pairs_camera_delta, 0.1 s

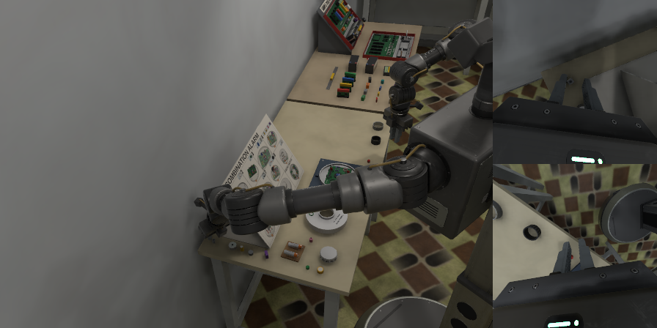R 594 -105 1767, 9 75 65, 48 54 -69, 16. L -114 246 1556, -14 51 85, 82 -42 38, 30. Base. Camera 1227, -9 -76 -65

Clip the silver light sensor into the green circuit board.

R: position x=+0 y=+0 z=+0 | L: position x=+0 y=+3 z=+1 rotation rx=+0.3 ry=-1.0 rz=-0.5 | base forward=+0 left=+0 turn_left=+0.0
